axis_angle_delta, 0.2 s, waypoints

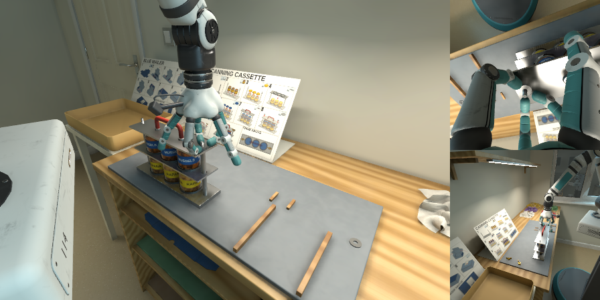R 418 204 989, 0 0 -100, 78 63 0, 26, tips 0 -22 132, 95 -31 142, 12 16 132, -12 17 132, -98 -32 141. Base. Camera 227 -247 1252, 43 76 -48, 87 -49 -1

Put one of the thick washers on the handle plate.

position: 0.0 0.0 0.0; rotation: 0.33 -0.08 -0.94 0.9; gripper: 3.8; thumb: 0.0 -0.8 0.1; index: 1.4 -0.5 -1.0; middle: 0.3 0.5 0.0; ring: -0.3 0.5 0.0; little: -0.8 -0.3 -0.6
base: 0.0 0.0 0.0
